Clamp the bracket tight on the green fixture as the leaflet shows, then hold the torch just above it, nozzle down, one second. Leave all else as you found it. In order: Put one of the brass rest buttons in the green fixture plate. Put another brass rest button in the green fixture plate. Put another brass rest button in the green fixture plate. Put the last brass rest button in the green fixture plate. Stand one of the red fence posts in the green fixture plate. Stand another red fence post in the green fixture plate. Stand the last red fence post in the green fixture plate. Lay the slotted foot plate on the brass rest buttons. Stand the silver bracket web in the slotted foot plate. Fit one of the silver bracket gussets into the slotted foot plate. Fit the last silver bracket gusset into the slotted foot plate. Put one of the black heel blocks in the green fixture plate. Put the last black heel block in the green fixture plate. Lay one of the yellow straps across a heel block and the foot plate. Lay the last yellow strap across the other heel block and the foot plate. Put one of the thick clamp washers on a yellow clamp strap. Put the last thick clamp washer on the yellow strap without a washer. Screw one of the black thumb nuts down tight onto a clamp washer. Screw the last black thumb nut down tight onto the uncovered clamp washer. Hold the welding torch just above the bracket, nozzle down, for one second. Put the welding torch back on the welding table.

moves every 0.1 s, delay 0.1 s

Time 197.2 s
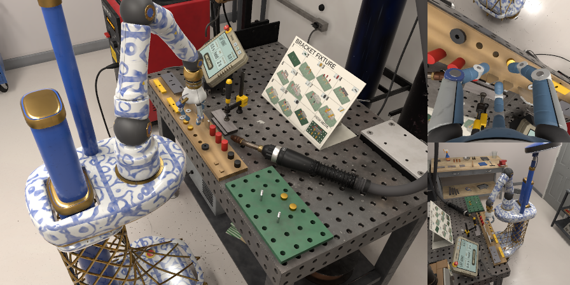C542 R475736549501600499453501588040t500472646i524514646m476514646e443613507

R497518505
R499514502
R500509500
R500506499
R500503499
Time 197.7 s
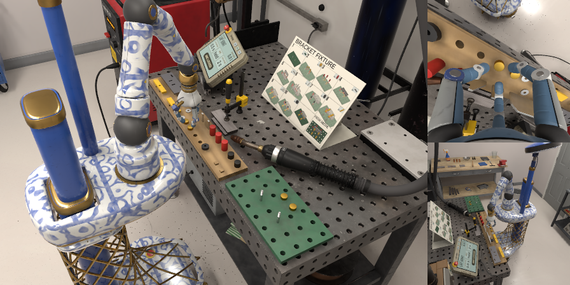C542 R473743551500600500453500588040t500472646i524514646m476514646e444615512

hold
hold
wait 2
R500505500t500504500i496498500m504497500
R499510500
R499512500t500504500i496498500m504497500
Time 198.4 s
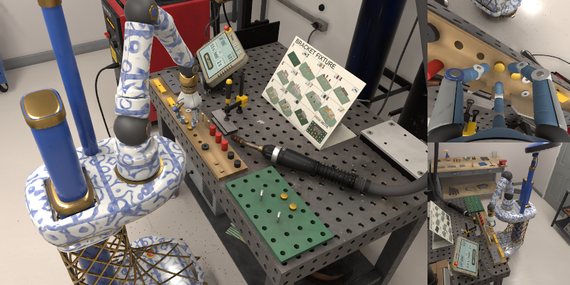C542 R473745551500600500453500588036t500474646i522513646m478513647e445617514

R499512500t500504500i496498500m504498500
R500509500t500504500i496498500m504498500
R500506500t500504500i496498500m504498500
R500503500t500504500i496498500m504497500
Rt500504500i496497500m504497500
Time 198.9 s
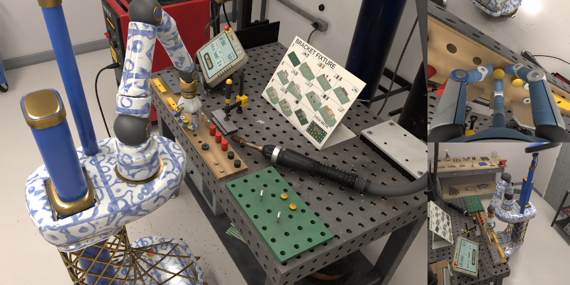C542 R473750551500600500453500588024t500480646i517510646m483510647e447618517

Rt500499500i496497500m500500499
Rt500505497i493496496m508496496
Rt500516492i481489488m520488488
Rt500524487i473485480m529483480
R500498500t500519491i478488486m524486485
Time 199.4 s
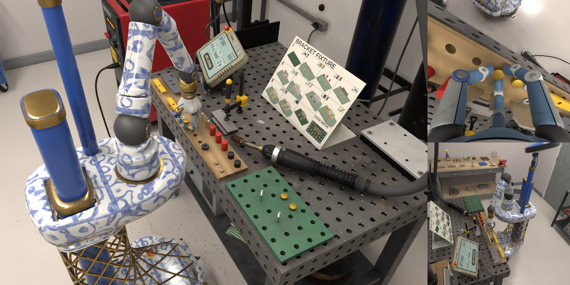C542 R473750551500600500453500588019t500482646i514508646m485509646e447619517

R500489500t500519490i478488485m523486484
R500479500i477487485m524485484
R501466498i477487484m524485483
R504460494t500521488i475486482m526484481
R517465478499503500500t500523486i472484479m529482478
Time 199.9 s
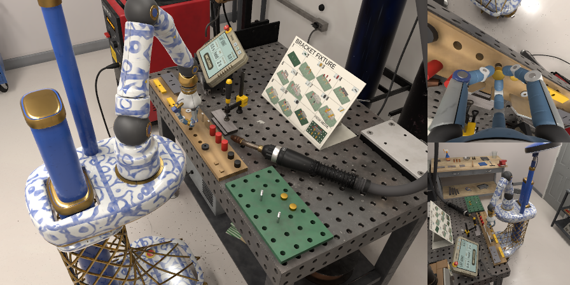C542 R473740550500600501453500588017t500483646i514508646m485509646e444613507

R531476461499506500500t500525485i470483477m531481476
R540488450500507500500
R541496447500507500500e509496483
R542499445499508500500m530480476
R542500445499507500500
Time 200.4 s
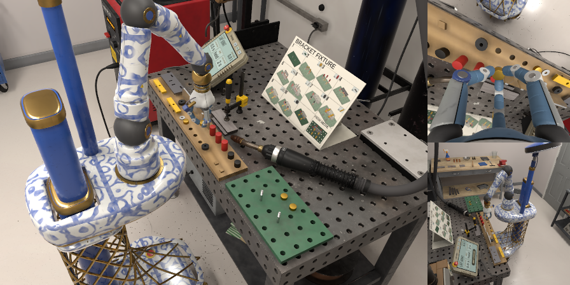C542 R488731532500600501461499592017t500483645i514508645m486509646e446609496

R543500445499507499500
R543501445499508499500
R543501446499508499500
R543500446499508499500
R543500444499507499500
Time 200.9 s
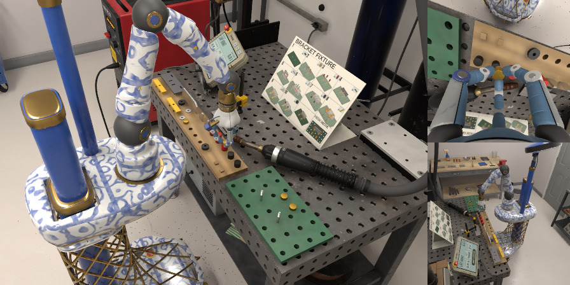C542 R510731504500600501474499596017t500483645i513508645m485509646e456610492

R542500445499507500500e532512501
R542501445499507500500e535514500
R543501445499508499500e537516496
R542501446500508499500e538518491
R542500446500507499500e538520487
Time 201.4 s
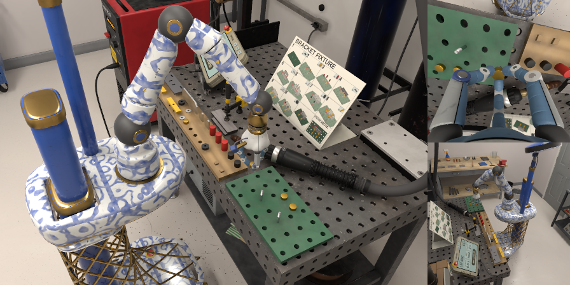C542 R534731473499600500488500599017t500483645i513508645m485509646e477618490

R542500446500507499500e538523484
R542501446499507499500
R540506449499507499500
R536511454500507499500
R523520470
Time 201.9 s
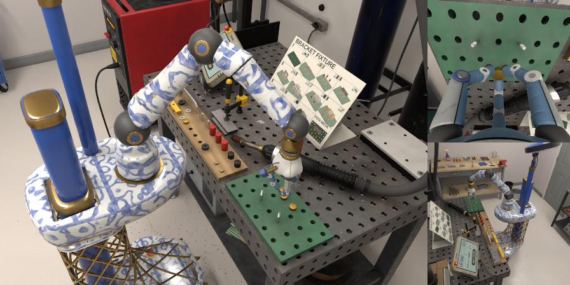C542 R556733446499600500501500600017t500483645i513508645m485509646e497632480

R510526487
R502524497
R500517500i470484477m530479476
R500511500
R500506501
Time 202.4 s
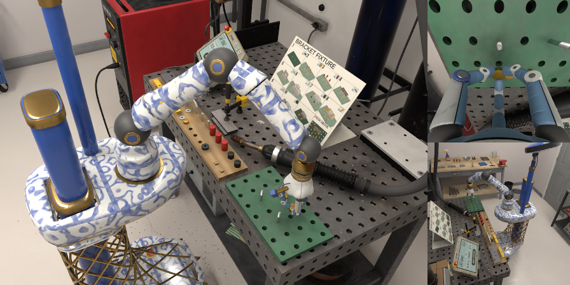C542 R560743440499600501503499600017t500483645i513508645m485508646e502638477

R500503500
hold
hold
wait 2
R499500500
R497502500
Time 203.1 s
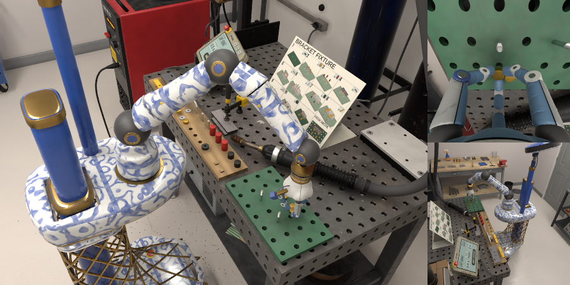C542 R560744440500600500503500600017t500483645i513508645m485508646e502639477

R497504501
R498505501
R500505500
R500504499
R500504500e502503504
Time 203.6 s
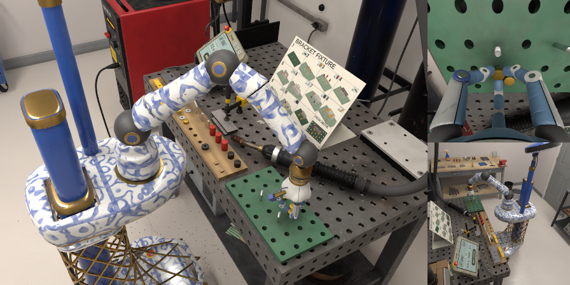C542 R559747440500600500503500600017t500483645i513508645m485508646e503639476

R500504501
R500505500
R500505500i472483478
R499505500
R499504500
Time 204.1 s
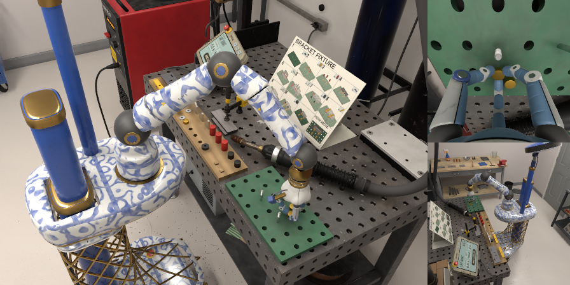C542 R559749440500600500503500600017t500483645i513508645m485508646e504641477

R500503500
R500503500
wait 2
R500502500t500513494i484491491m516488490
R500501500t500499500i499500500m501500500
R500500500i501500500m499500500
R500498500t500499500i501501500m499501500
R500489500t500499500i501501500m499501500
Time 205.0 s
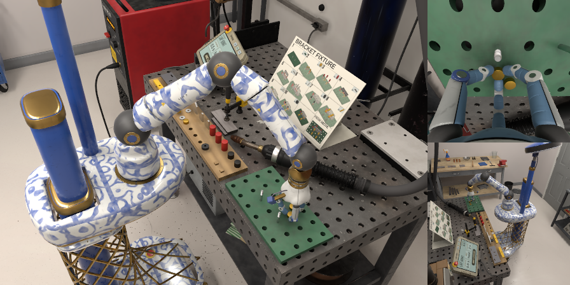C542 R559750440500600500503500600021t500481646i515509646m484509646e504641477

R499478501t500498499i502501499m498501499
R496468506t500492500i508504500m493504500
R490465513500499500500
R478474531500497500500
R466487546499494500500e467471526
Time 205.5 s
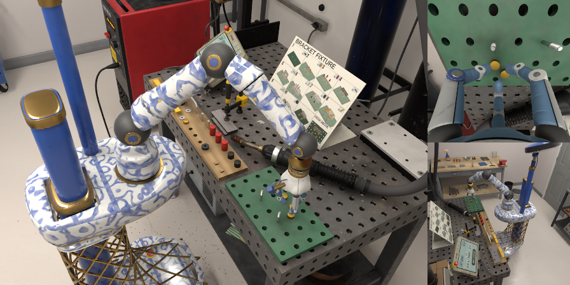C542 R556736444501600500502500600036t500473646i522512646m477513646e495630481

R460496554500493501500i502501500e465474527
R458499556500493501500e464476523
R458500555500493501500e463478519
R458499557500493501500e463481516
R458500557500493501500e464484513
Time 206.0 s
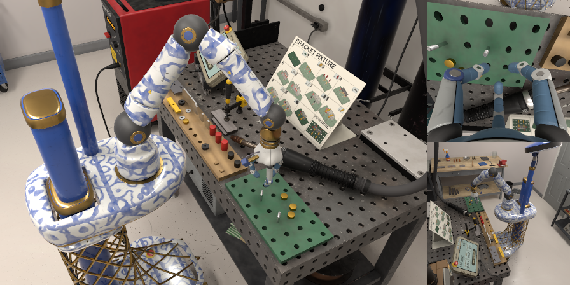C542 R537735469501600500491500600040t500472646i524514646m476514647e479620491

R458500556500493501500e465486511
R458500556500493501500
R459499556500493501500
R458500556501493501500
R458500555501493501500
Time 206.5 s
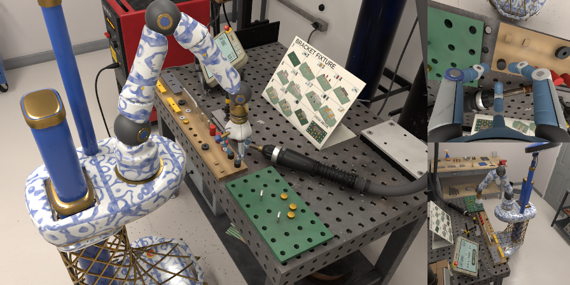C542 R514735501501600499478501597040t500472646i524514646m476514647e458611496

R458500556500493501500
R459500556500493501500
R459500556501493501500
R459499556501493501500e482502515
R459499556501493501500e482504518
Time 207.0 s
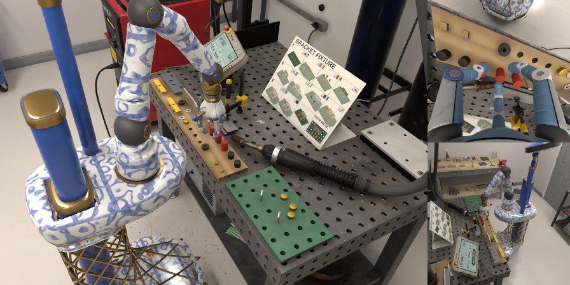C542 R494735527501600499467501594040t500472646i524514646m476514647e449610499

R459500556501493501500
R461501554501493501500
R463502551501493501500
R472509538501495501500
R483516523
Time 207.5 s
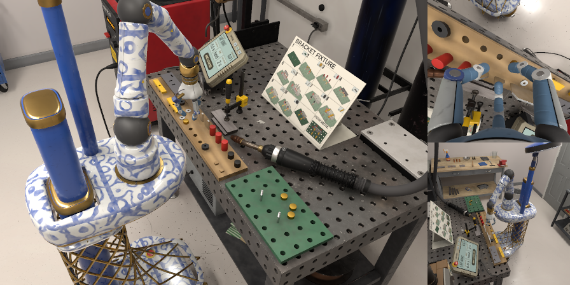C542 R473735555501600499455501589040t500472646i524514646m476514647e440614510

R493518511
R498515504
R500511500
R500507500
R500504500
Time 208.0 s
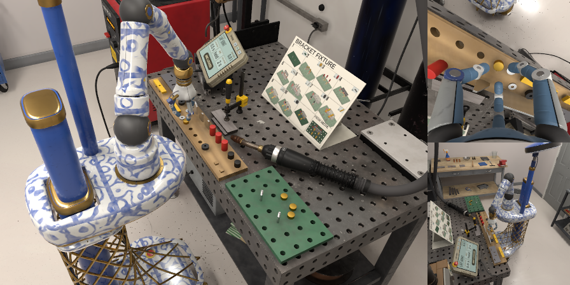C542 R468743561500600500453500588040t500472646i524514646m476514647e440618517

hold
hold
hold
hold
R501505500500499499500t500504500i496498500m504498500
R501510499
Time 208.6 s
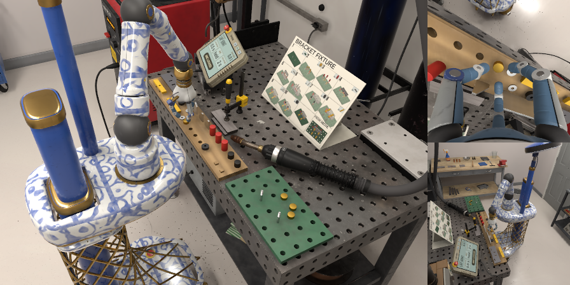C542 R468744561500600500453500588040t500473646i524514646m476514647e441618518

R500512499m504498500
R500512499t500504500i496498500m504498500
R500510500i496498500m504498500
R500507500t500504500i496498500m504498500
Rt500504500i496498500m504497500
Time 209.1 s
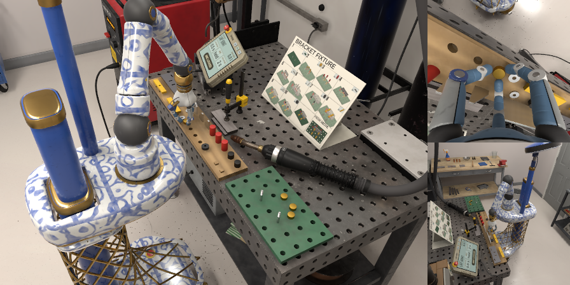C542 R468750561501600500453500588026t500479646i518511646m482511647e442621522

Ri496498500m504497500
Rt500504501i496498500m504497500
Rt500504498i494496497m507496496
Rt500514493i481489489m519489488
Rt500523486i471483478m530483477
R500498500t500525484i469482475m531482475
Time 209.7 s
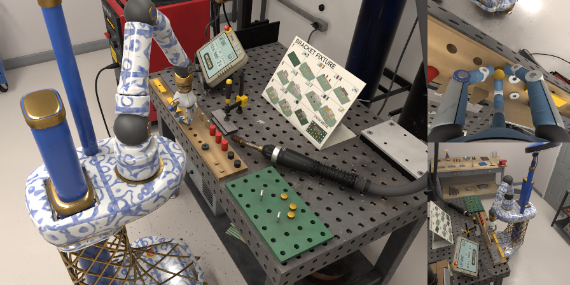C542 R468750561501600500453500588019t500483646i515509646m485508646e442621522

R500490500m531483476e494496495
R500479500m530483477
R501466499t500523486
R505459495i470481476
R518465478499502500500
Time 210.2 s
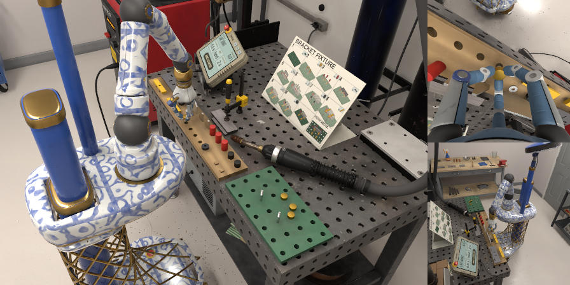C542 R468742561501600500453500588017t500484645i514509646m486508646e440617517

R531477461499504500500
R540489449500506500500
R543496446500506500500
R543499446499505500500
R543500447499505500500e513498489
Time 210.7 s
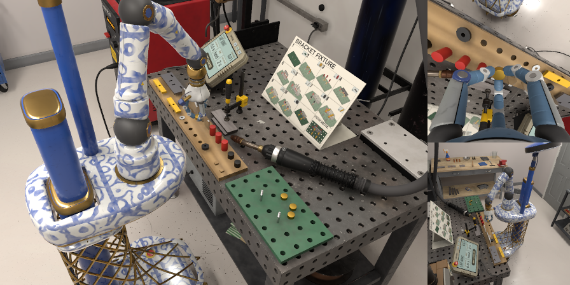C542 R484732541500600501459499591017t500484645i514509646m486508646e444610501

R543500446499506500500
R543500446499506500500
R544500445499506500500
R544501445499506499500
R543501446499505499500
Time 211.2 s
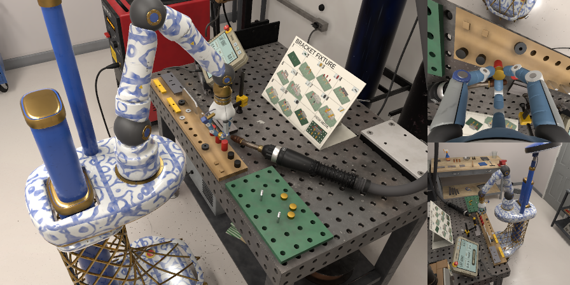C542 R506731514499600501468499595017t500484645i514509646m486508646e453610496

R543500446499505499500e528509500
R544500445500506499500e531511500
R544500445500506499500
R543501446499506499500
R542502447499505499500
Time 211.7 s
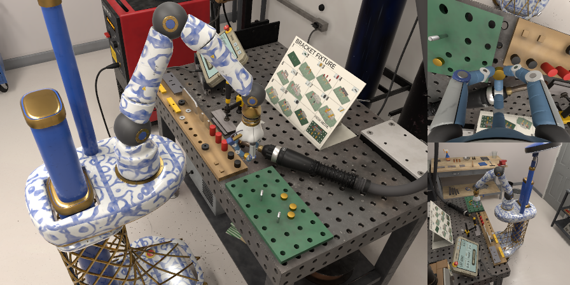C542 R528731486500600501478499597017t500484645i514509646m486508646e469615495

R540505449499505499500
R536510454500505499500e538523489
R524520470e531521493
R510527487
R502524497i470480475m531484477
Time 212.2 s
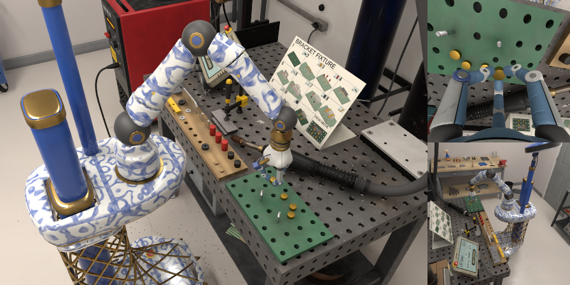C542 R548737462499600501486499599017t500484645i514509646m486508646e490627489

R500517500
R500510500
R499507500
hold
R500501500
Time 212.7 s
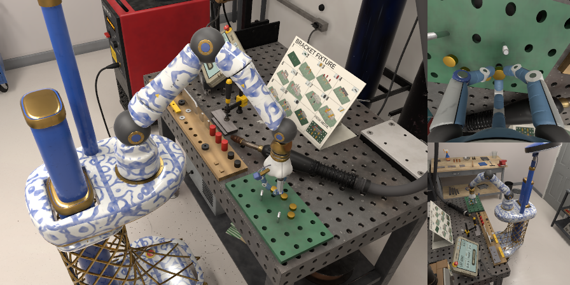C542 R548744462500600500485500599017t500484645i515509646m486508646e492629489

R500500500500501500500
hold
hold
hold
R501501501
R502503501
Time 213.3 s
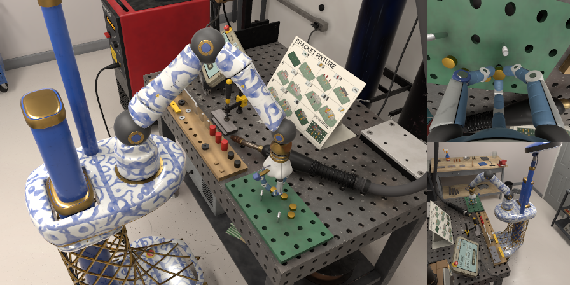C542 R548745462500600500486500599017t500484645i515509646m486508646e492629489

R501505501
R500505500
R500505500
R500506500
R500506500
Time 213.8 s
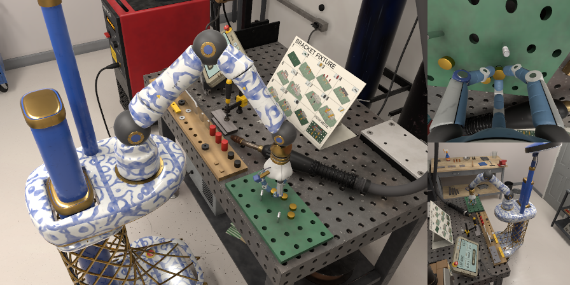C542 R548747462500600500486500599017t500484645i515509646m486508646e494631489

R500506500
R500505500
R500505500
hold
hold
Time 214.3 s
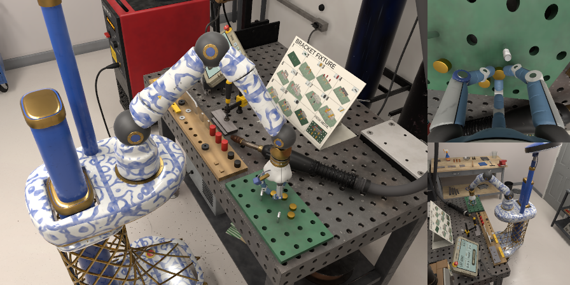C542 R548750462500600500486500599017t500484645i515509646m486508645e495632488

Rt500512494i484489490m517491491
R500500500t500501500i499500500m501500500
Rt500499500i501500500m499500500
R500497500t500499500i501501500m499501500
R500489500t500499499i501501499m499501499
R499478501t500498499i501501499m499501499
R496468505500499500500t500491500i507504500m492505500
R491464513500498500500t500492501m492504501e475481509
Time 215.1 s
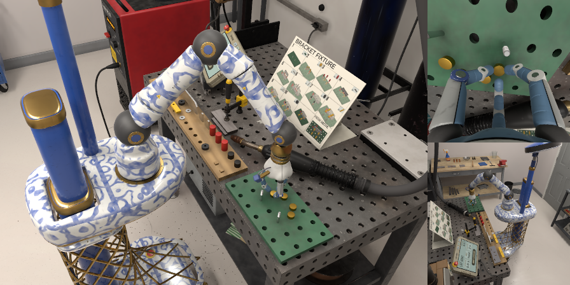C542 R548745462500600500486500599023t500481645i517510645m484509645e493630488

R482474527500495500500
R473487541500493501500t500498501
R468496547499492501500
R467499549500491501500
R467499549500491501500
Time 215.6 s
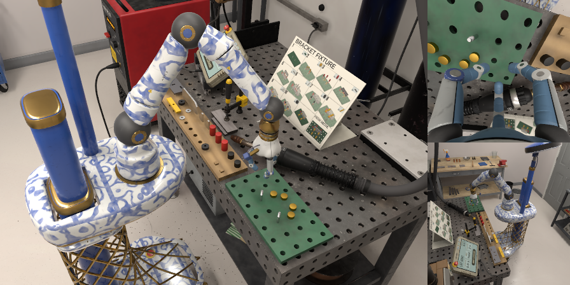C542 R538735478501600500477500597039t500472646i524514646m476513646e478620494

R467499549500491501500
R466499550500492501500e473491512
R467499549500492500500e475493511
R467499549500492500500e476494509
R469500547501492501500e480496507
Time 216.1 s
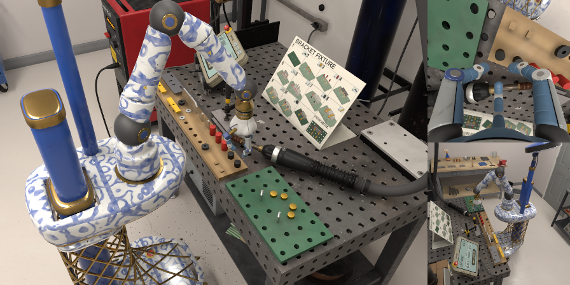C542 R520735503501600499463501593039t500472647i524514646m476513646e463614499

R473501539501493501500e485498507
R480503530501494501500
R489507517
R496511506
R499510500
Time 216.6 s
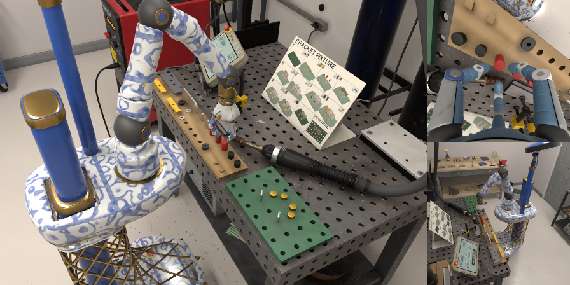C542 R508736521500600500453500588039t500472647i524514646m476513646e456614503

R500507499500500500500
hold
R500501500
hold
hold
hold
